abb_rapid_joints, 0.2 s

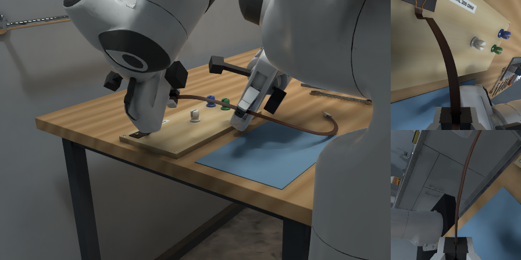R joints 7 38 44 118 93 37 -91, 400 180 89, -25 91 -33, 56 -14 -82, 1. L joints -86 42 83 153 0 15 21, 510 254 108, 16 -65 -74, 41 -64 65, 7. Camera -116 737 341, 71 -61 -36, -66 -75 -4
T_ROB_R: MoveAbsJ [6.9,38.4,44.3,118.3,93.4,37.0,-91.1], vmax, fine, tool0;
T_ROB_R: g_MoveTo 0.9;
T_ROB_L: MoveAbsJ [-86.1,42.4,83.1,153.0,-0.3,14.9,20.7], vmax, fine, tool0;
T_ROB_L: g_MoveTo 7.4;

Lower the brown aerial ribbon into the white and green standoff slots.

T_ROB_R: g_MoveTo 0.0;
T_ROB_L: g_MoveTo 26.4;
